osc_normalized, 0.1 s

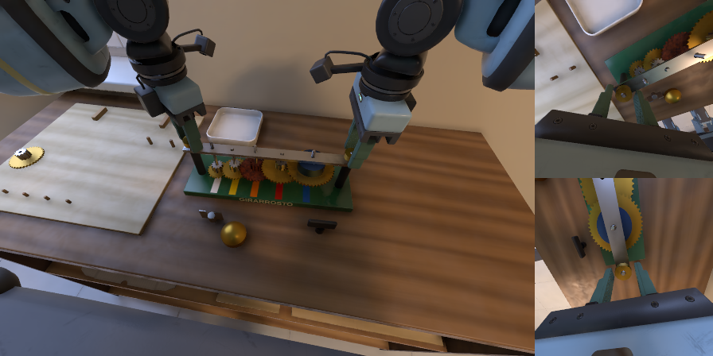R 512 -95 917, 0 1 -100, 100 7 0, 37. L 498 205 918, 0 -1 -100, -63 -78 0, 37. Base. Head 9 52. Camera 220 12 1195, 60 10 -79, 16 -99 0

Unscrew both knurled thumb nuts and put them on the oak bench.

[0.000, -0.002, -0.001, 0.000, 0.000, 0.000, 0.77, 0.001, -0.003, -0.002, 0.001, 0.004, -0.005, 0.77, 0.000, 0.000, 0.000, 0.000, 0.000]
